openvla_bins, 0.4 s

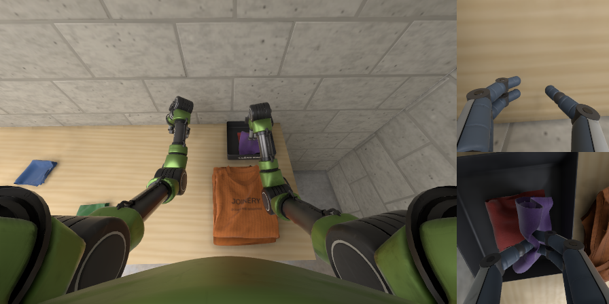R 127 -86 837, 0 58 81, -1 81 -58, 0, tips 0 -5 141, 12 7 144, -12 7 144. L -278 -101 894, 0 53 85, -99 -14 9, 39, tips 0 29 146, 12 -28 147, -12 -27 147. Base. Head 0 58. Camera 771, 0 -53 -85

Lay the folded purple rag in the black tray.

128 123 144 128 128 128 0 128 128 128 128 128 128 128 128 128 128 128 128 128 128 128 79 128 128 128 128 128 128 128 128 128 128 128 128 128 128
